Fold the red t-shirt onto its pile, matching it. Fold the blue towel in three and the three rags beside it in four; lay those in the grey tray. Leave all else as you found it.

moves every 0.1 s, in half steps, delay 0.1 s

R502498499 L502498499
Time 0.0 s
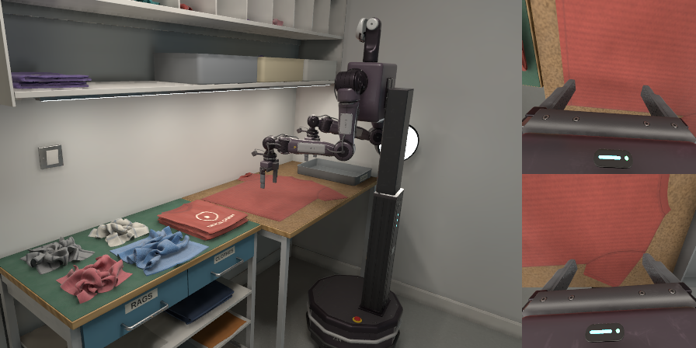C516 R574636788500600500552500585110e663597779 L514654713500600500552500585110e599598683

E505496
R503500501 E516471
E529438
E539413
E541408
E534426
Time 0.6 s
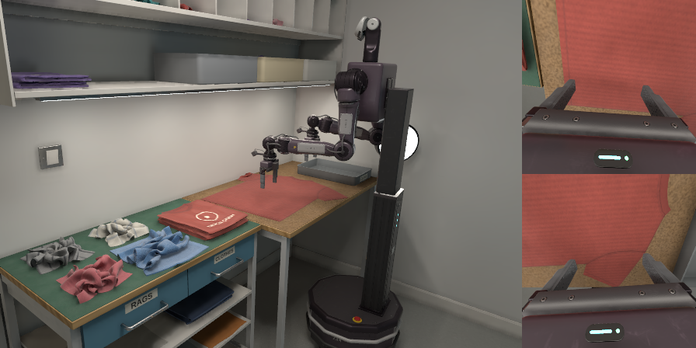C516 R574636789500600500552500585110e663597779 L514654713500600500552500585110e599598683

hold
hold
hold
hold
hold
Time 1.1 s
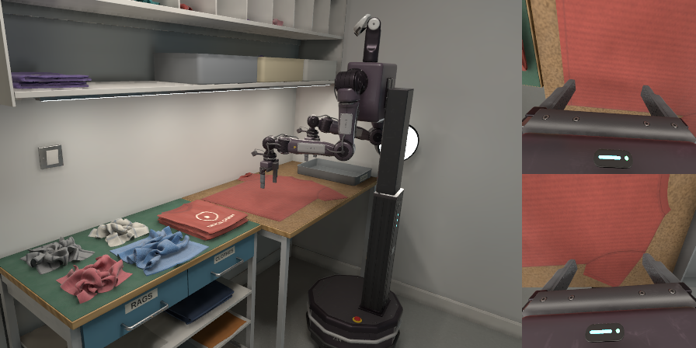C516 R574636789500600500552500585110e663597779 L514654713500600500552500585110e599598683

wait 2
B501502500
B505512500
B511526500
B516538500
B518544500
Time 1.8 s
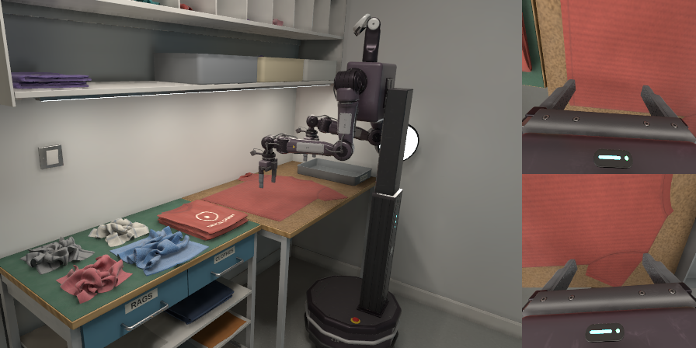C516 R572636787499600499552501585110e658597775 L511653711500600499552501585110e594598679

L494504493 B517543500
B514535500
B508521500
hold
hold
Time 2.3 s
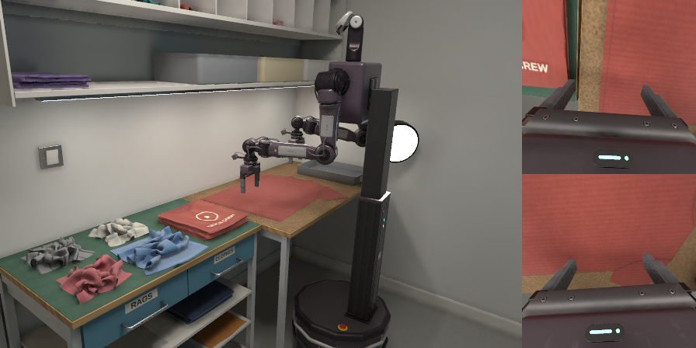C516 R551636771501600501552499585110e641597762 L490654696501600501552499585110e577598666

hold
hold
hold
hold
hold
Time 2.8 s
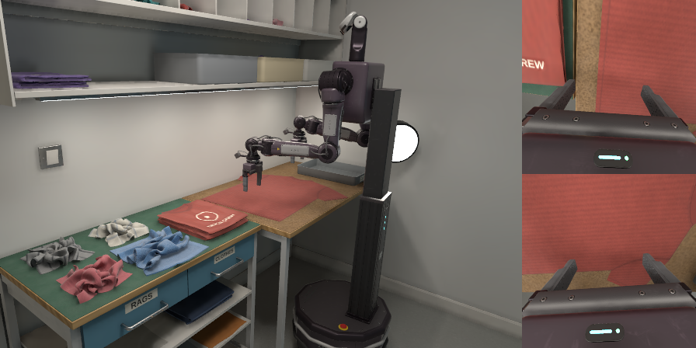C516 R554636773500600500552500585110e642597763 L493653698500600500552500585110e578598667

hold
hold
hold
R502502501 L502502499
R500512500e496514499 L500514500e496514501
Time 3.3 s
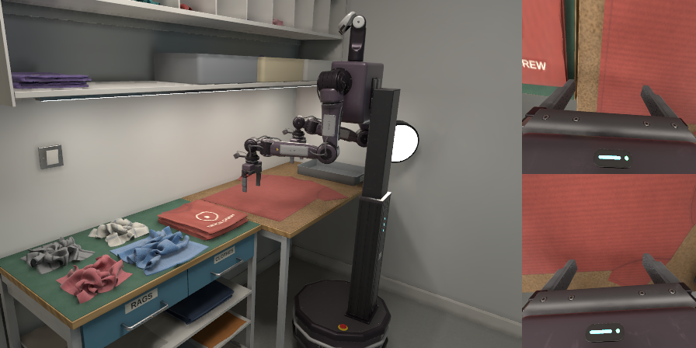C516 R553636773500600500552500585110e642597763 L492654697500600500552500585110e578598667

R499528498e496532499 L500528500e496532501
R501542498e498542501 L502542499e498542501
R502550499e500542500 L502548499e498542501
R504550501e500540500 L502546499e498540501
R502542501e498540501 L502540499e496540501
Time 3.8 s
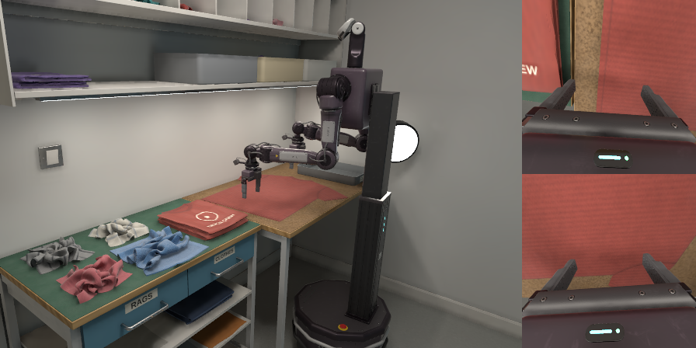C516 R553645772500600500552500585110e642605763 L492663697500600500552500585110e577606667

R502536499e496540499 L502536499e498540501
R502528499e496540499 L502528499e498540501
Re496528499 L502514499e498528501
hold
R502498499
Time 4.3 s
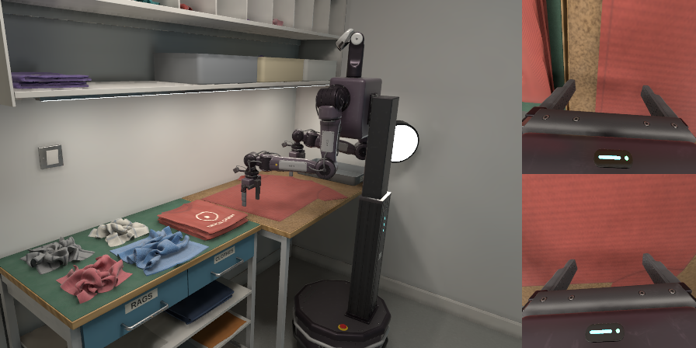C516 R553654773500600500552500585110e642615763 L492672697500600500552500585110e577616667

hold
hold
R514502498500500500497 L510498497500500500497
R530504496500500500491 L516496491500500500491
R548508493 L527494486
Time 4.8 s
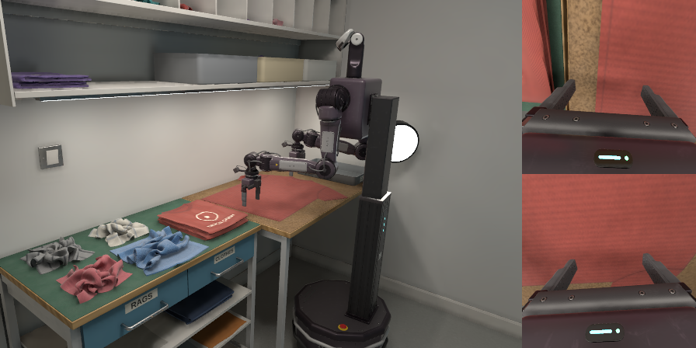C516 R554654772500600500552500585110e642615762 L492672697500600500552500585110e578616666

R559510489500502500486 L534494482500502500483
R568512489 L540494480
R573514488500500500492 L542494478500500500492
R575514487 L541494476500500500500
R575512487500502500492 L541494476500502500492
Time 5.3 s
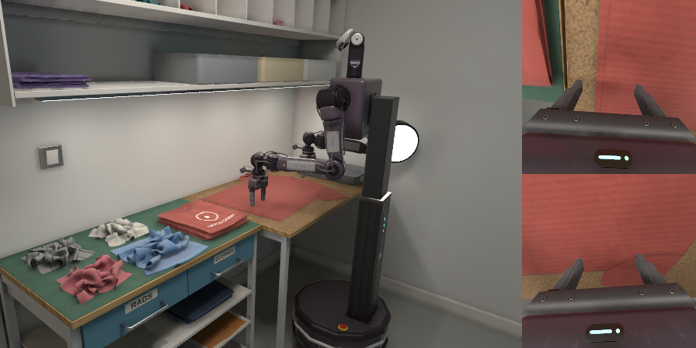C516 R570657769500600500553500585084e660611761 L501670692500600500553500585085e587615664

R573512488 L543492477
R575514487500502500492 L543492477500500500492
R575514487 L543494475
R575514487500500500492 L541494476500502500492
R575514487 L541494476
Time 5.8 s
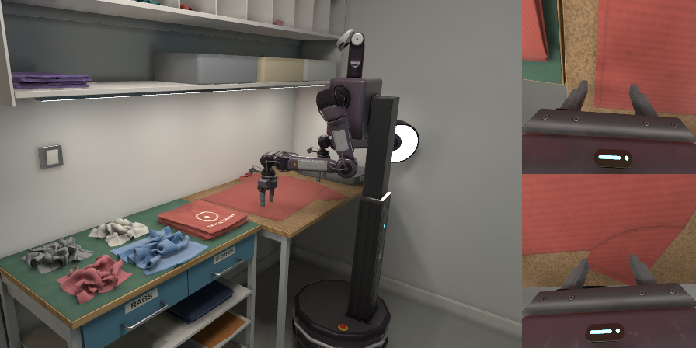C516 R590661766500600500554500584068e680600762 L513668685500600500553500585069e600611661

R570512489 L540494478
R543506492500502500500 L525496487
Le506496490
R500500500500500500493 L499502498500500500492
R520506496 L510500491e509494487
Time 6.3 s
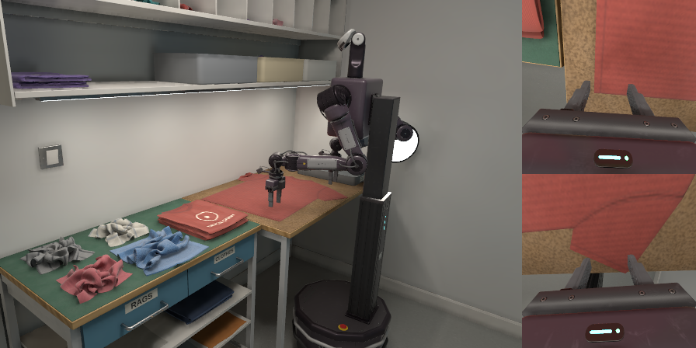C516 R604663763500600500555500584060e692588764 L521667681500600500554500584061e608608659

R554510491 L529496484500502500500e525486487
R552508492 L529494486e524486489
R526502495 L517496493e508494492
R504500499 Le497500490
R506502498500502500494 L503500495500500500494
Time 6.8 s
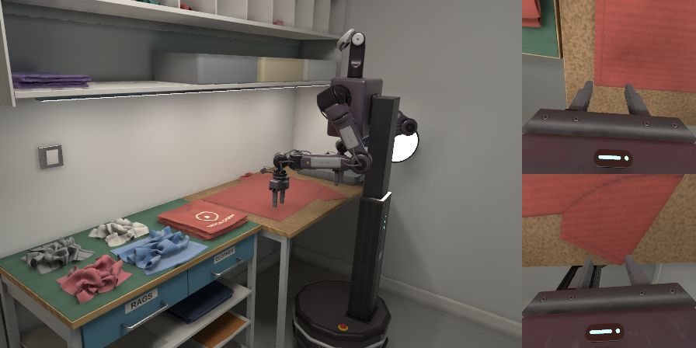C516 R613665762499600500554500584053e698580766 L525667678500600500555500584053e612605657

R527506494 L513500488
R537506492 L521498488e515490494
R524504495
hold
R502500499 L499500498e492502488
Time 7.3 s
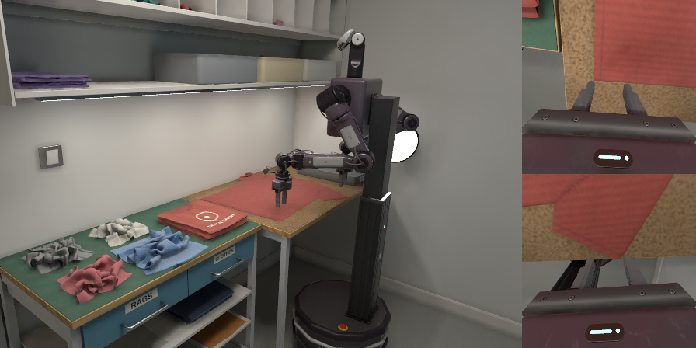C516 R618666761499600500555501583047e700575769 L528666676499600501555500584047e614604656

R510502497 L505500495
R515502496 L509498493
R512502497 L507498496500500500497
R506500498500500500497 L504498499500500500497
hold
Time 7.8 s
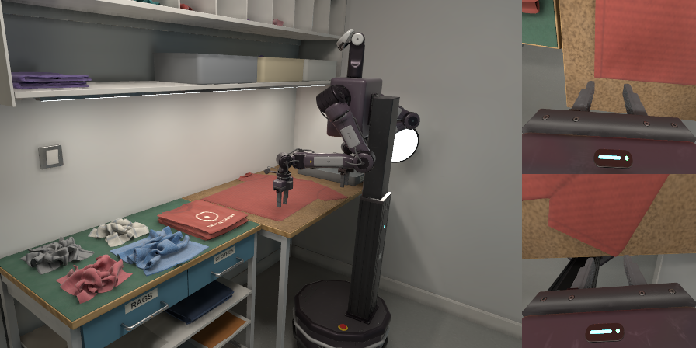C516 R620666760499600500555500583047e701573770 L529666675500600500555500584047e615603655

L498500499500500500497
hold
hold
hold
L502500499
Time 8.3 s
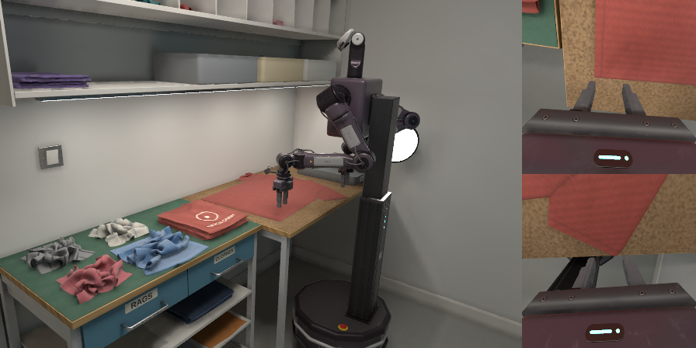C516 R620666760500600500555500583044e701573770 L529666675500600500555500584044e615603655

R500500500
hold
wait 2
Le486506487
hold
Le479508483
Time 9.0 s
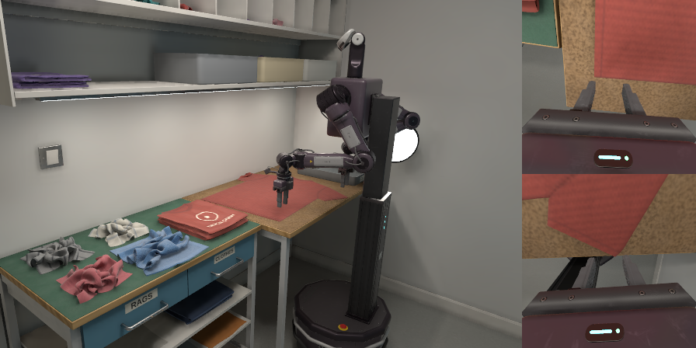C516 R620666760499600500555500583044e702573770 L530666675500600500555500584044e614604654

hold
Le474510480
hold
R500500500 L500502500e472508483
R501508502 L500510500499500498500e481508497
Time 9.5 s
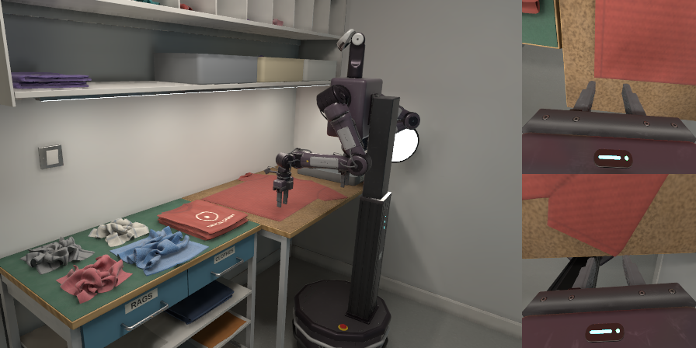C516 R620666760500600500555500583044e702573770 L529666675499600500555500584044e609606650

R501518502 L498518501e498506521
R499528504 L500528500e512504549
R498534507 L502532501e512504563
R498536507 L502522501
R498532507
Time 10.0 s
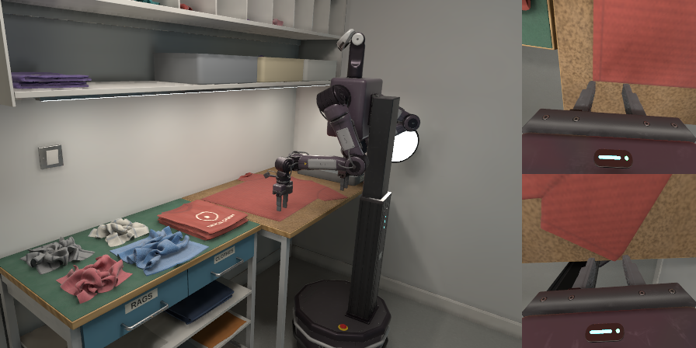C516 R620672761500600500555500583044e700576766 L529672676500600500555500584044e608608659

R501518502
hold
R499500498
hold
L500500500
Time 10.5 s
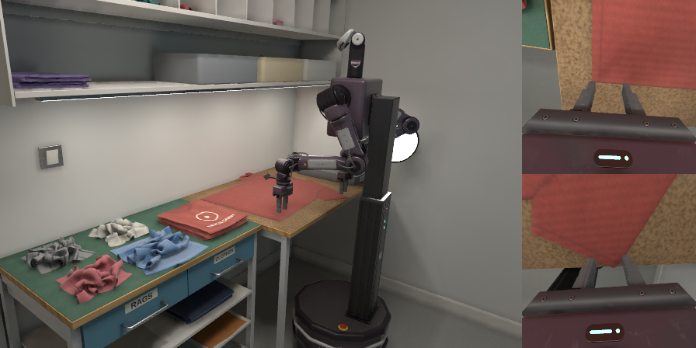C516 R620677762500600500555500583044e699578763 L530673676500600500555500584044e609608661

R500500500 L500502500
R500502500
R500504500
R500506500 L499502498
hold
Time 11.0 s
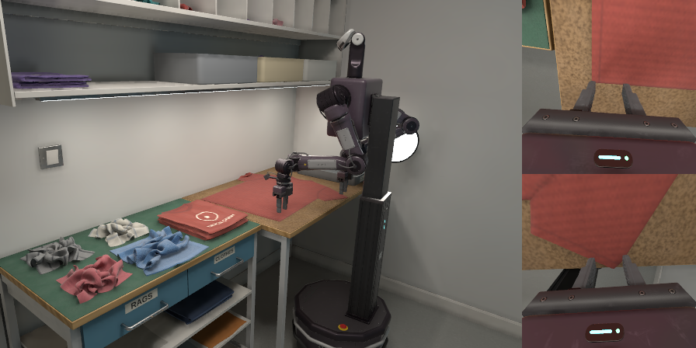C516 R620677763500600500555500583044e699578763 L530673676500600500555500584044e609608661

R501504498 L500502500
R501506498 L501502502
L501502504
R500498500 L500500500500500500500
hold
hold
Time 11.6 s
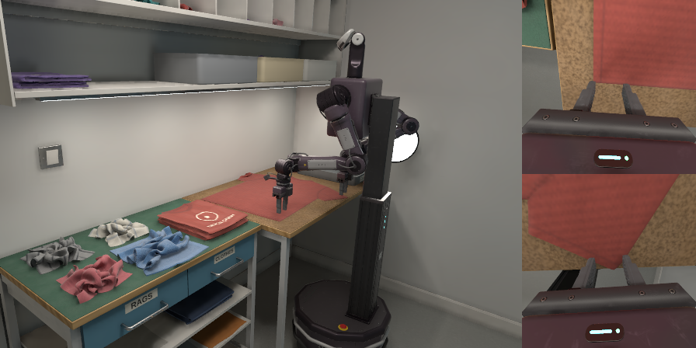C516 R620678763500600500555500583044e699579763 L529674675500600499555500583044e609608662

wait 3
R503500503 L503500503 B500502500
R505500511 L505500511 B499506500
R506500515 L506500515 B499509500
R509498516 L509500516 B499511500
R509498518 L510500520 B498513500
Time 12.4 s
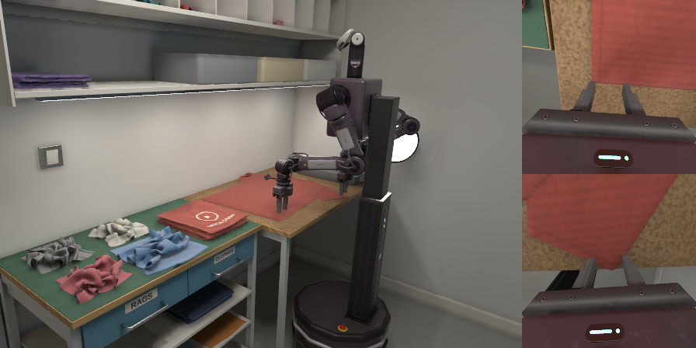C516 R620678763499600500555501583044e698578758 L529674675500600499555501583044e608608659

R510500522 L510500522 B498513500
R510500520 L510500520 B498512500
R509500518 L509498518 B499510500
R506500515 L506498515 B499508500
R505500509 L505500509 B500504500
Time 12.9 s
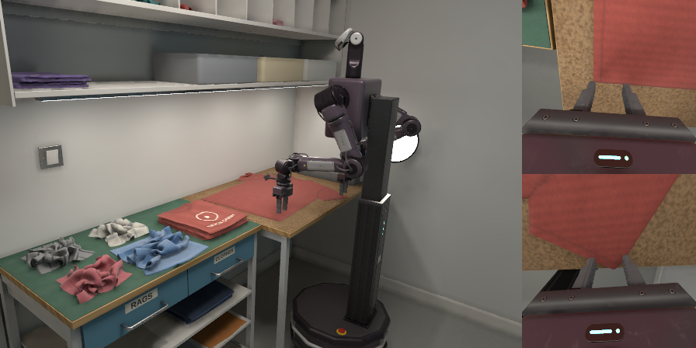C516 R620678762500600500555500584044e695577745 L529673675500600499555501583044e604608648

hold
hold
hold
hold
hold
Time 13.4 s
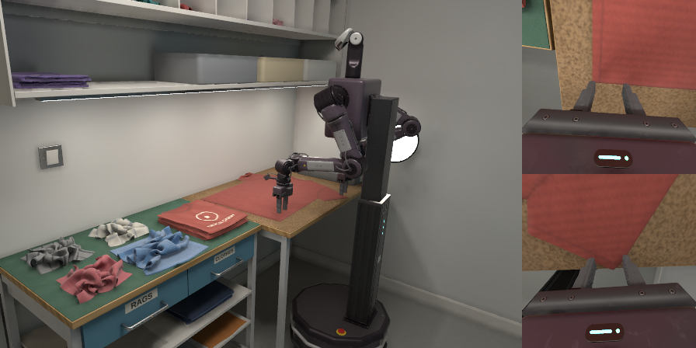C516 R620678763500600500555501583044e695577743 L530674675500600499555501583044e603608647

hold
hold
L498500499
L494500500
L487500499501500502500e503498497
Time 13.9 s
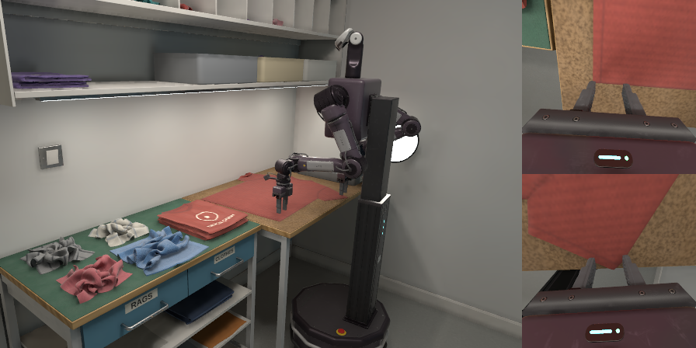C516 R620678763500600500555500583044e695577744 L529674675500600499555501583044e603608647

L485500500e509494495
L485500500501500502500e508494498
L482498501501500504500e508496498
L482498501e510496497
L484500502501498504500e510496497
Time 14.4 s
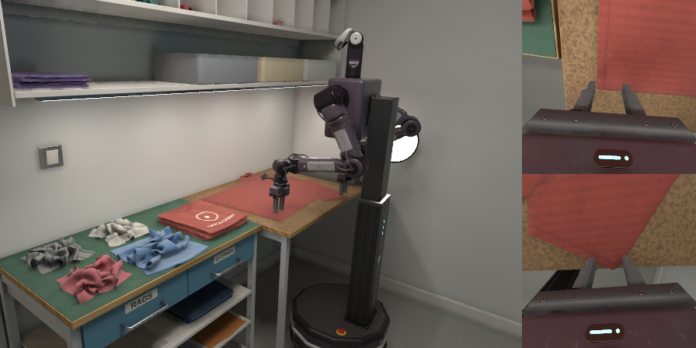C516 R620678763499600500555500583044e695577744 L525674676498600500555501583044e604607646

L487500504e510496497
L491500505e509496495
L495498504e510496497
L501500504502502501500e512494499
L505500503e512494499
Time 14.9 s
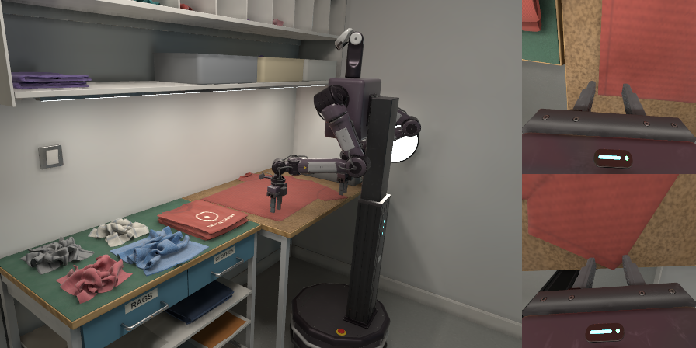C516 R620678763500600500555500583044e695577743 L522674677497600500554502584044e606606644

L509500502502500499500e510494497
L513498503501500498500e508494498
L516500500e508494498
L516500500499500498500e505494496
L518500497499500496500e503496495
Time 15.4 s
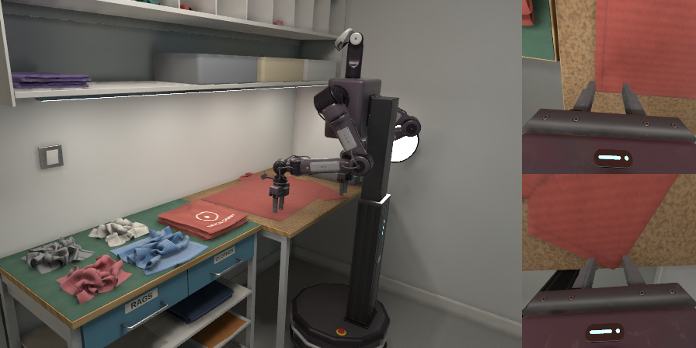C516 R620678762500600500555500583044e695577743 L525674677498600501555501584044e608604643

L517500495e503498495
L515500496e503498497
L512500497499500498500e501498496
L508500498e499498496
L503500497e499498498
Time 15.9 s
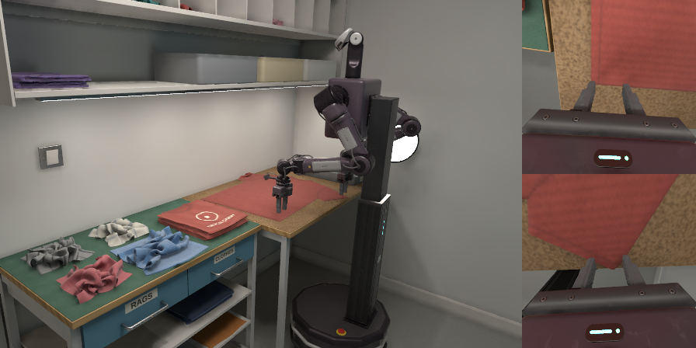C516 R620678763500600500555500583044e695577743 L529674676500600500555500584044e610603642

Le499498498
hold
hold
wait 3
R498504501 L500524500e508498514
R496508501 L500544500e510500526
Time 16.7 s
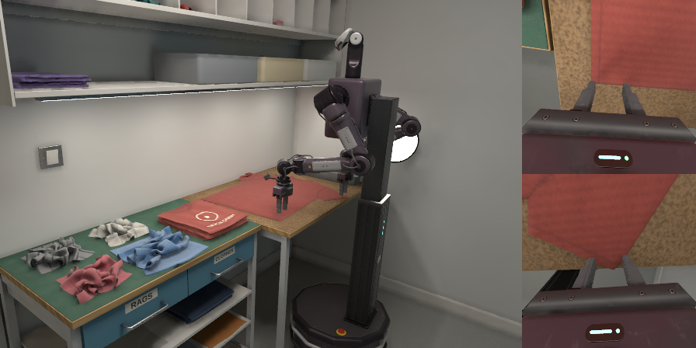C516 R620678763500600500555500583044e695577744 L530674676500600500555500584044e610603642

R498506499 L502532499e505502519
Le502500508
hold
hold
hold
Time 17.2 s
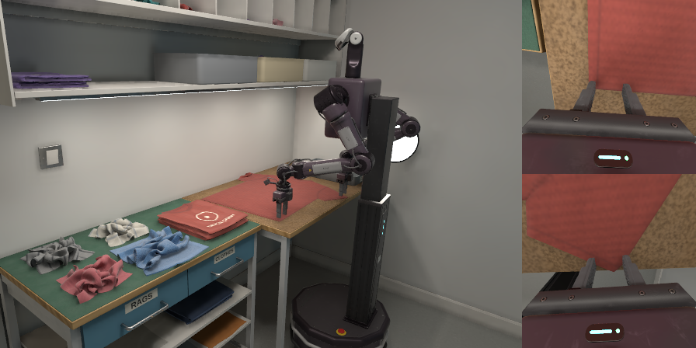C516 R620680763500600500555500583044e694578744 L530680676500600500555500584044e611603646

hold
R500500500
R500502500 L499502498
hold
R499504498 L500504500
R500504500 L500504500
R500504500 L500506500
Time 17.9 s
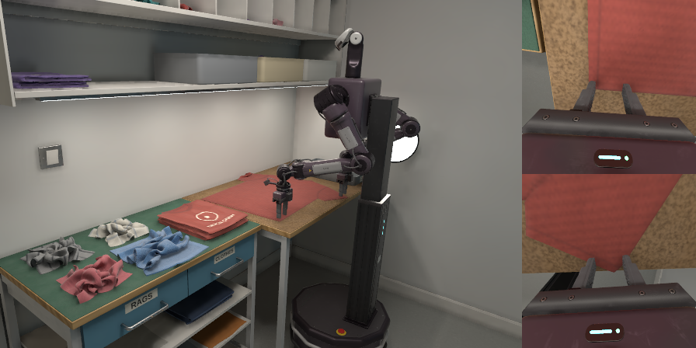C516 R620680763500600500555500583044e694578744 L530680676500600500555500584044e611603646

R500504500 L498506499
R499506498 L498504499
R499506498 L500504500e501500496
R500506500 L502506499e500500494
R500506500 L501506498e499500498
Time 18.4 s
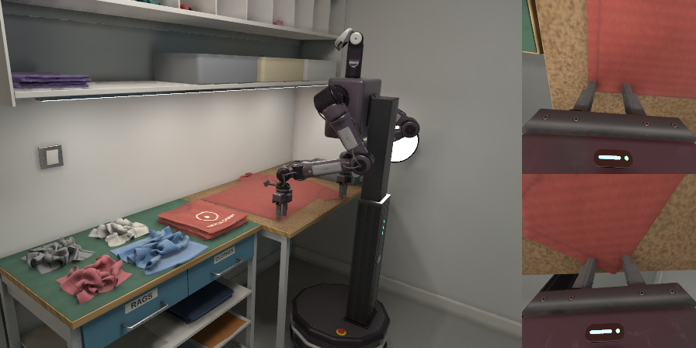C516 R620682763500600500555500583044e694579745 L529682676500600500555500584044e611603647

R500504500 L499506498
R500504500 L500506500
R500506500 L500506500
R500506500 L500506500
R500500500 L500500500
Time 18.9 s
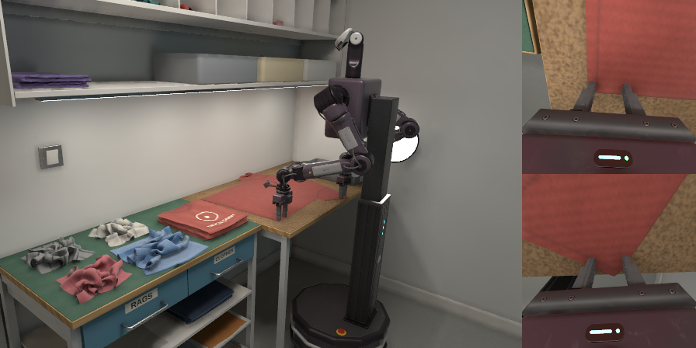C516 R620683763499600500555501584044e693580745 L530683676500600500555500584044e611603647

hold
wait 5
L500502500
R500502500 L500504500
R500504500
L500504500
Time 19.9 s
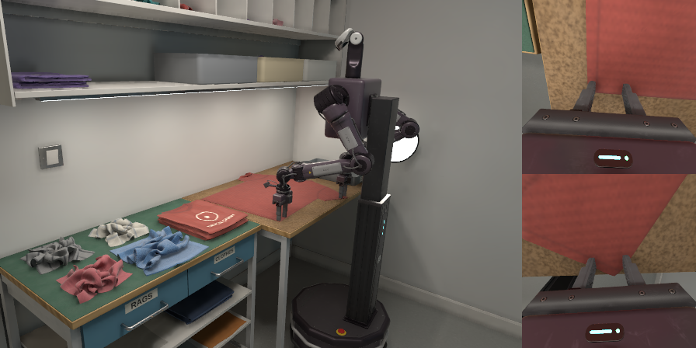C516 R620683763499600500555501583044e693580745 L530683676500600500555500584044e611603646

R500502500501500498500
R500504500501500498494 L500506500499500498494
L501504502
R500504500500500500490 L503504503502500499490
R500502500500500500490 L503506503502500499490
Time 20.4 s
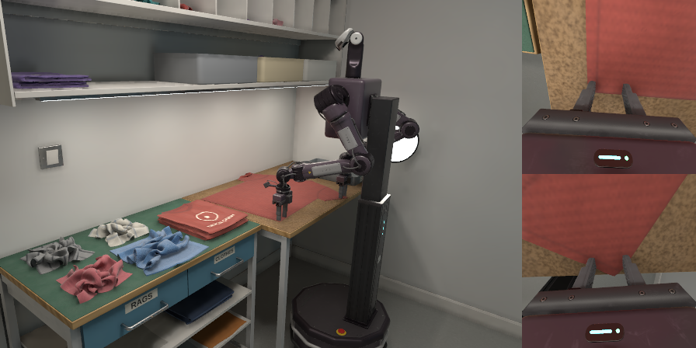C516 R620683763500600500555500584044e693580745 L530683676500600500555500584044e610604646

R500502500500500500490 L504506505500502500490
R500504500502500499490 L504504507499502498490
R500504500502500499490 L505504505501500498490
R501504502500500500492 L506506507502500499490
R503504503500500500490 L506506507500500500490
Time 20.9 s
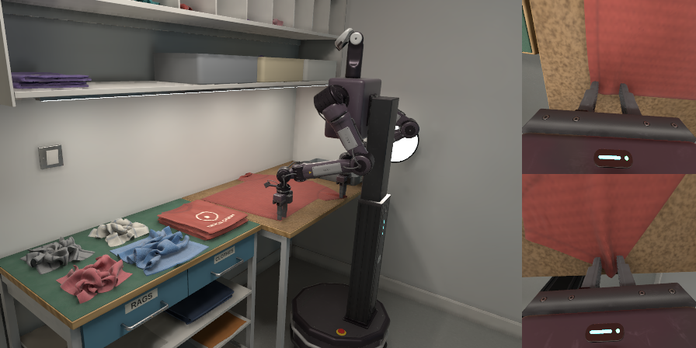C516 R619683762499600500555500584020e693580746 L530683677499600500555500584034e610603646

R503504503501500498493 L506506507
R502504501501500498492 L506504507
L506506507
R502504501500500500495 L506506507501500498490
L506506507501500498490
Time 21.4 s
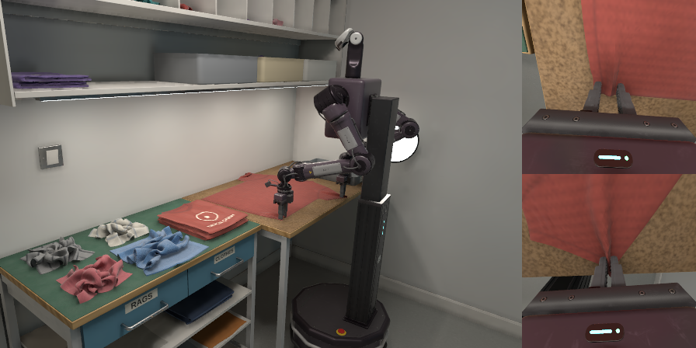C516 R619683762500600500555500583004e693580746 L531683678499600500555501584025e610603644

L506506507499500498490
L505504505499502498490
hold
L502506501502500499493
L502506499500500500493
